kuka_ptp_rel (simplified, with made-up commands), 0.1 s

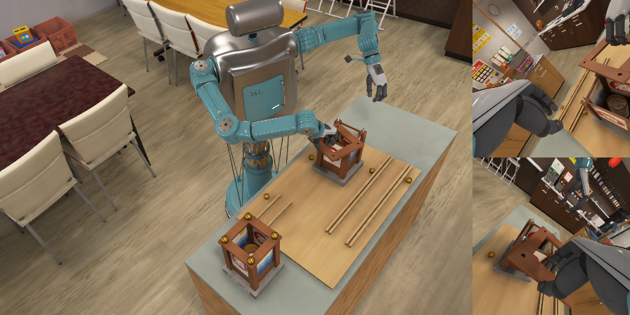R joints 79 7 -66 71 91 -74 -36, 483 76 1086, -2 4 -100, -6 100 4, 26, tips 15 21 124, 21 62 126, 5 62 125. L joints 124 89 -104 131 75 -74 44, 399 361 1154, 0 0 -100, -100 0 0, 20, tips 15 -29 125, 21 -64 125, 5 -65 125. Torso joints 381. Base. Camera 1279 -565 2101, -65 22 -73, 42 90 -10

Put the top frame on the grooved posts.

R: PTP_REL {A1 0.97, A2 -3.61, A3 -0.51, A4 -3.68, A5 1.76, A6 -0.84, A7 -3.65}
R: GRIP(11.3)
L: GRIP(20.6)
